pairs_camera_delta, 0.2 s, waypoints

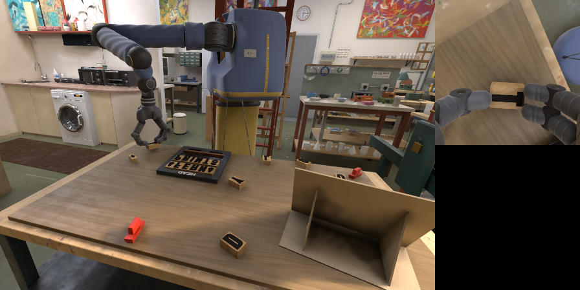R -298 -7 946, -3 93 36, 72 -23 65, 39, tips 0 -32 159, 15 30 160, -15 30 160. Base. Camera 1266, 3 -93 -36

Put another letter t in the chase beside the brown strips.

position x=+17 y=-4 z=-9 rotation rx=-0.4 ry=+13.5 rz=+5.2 grip=-15 thumb thumb_x=+0 thumb_y=+9 thumb_z=-4 index index_x=+0 index_y=-6 index_z=-2 middle middle_x=+0 middle_y=-7 middle_z=-3 | base forward=+0 left=+0 turn_left=+0.0
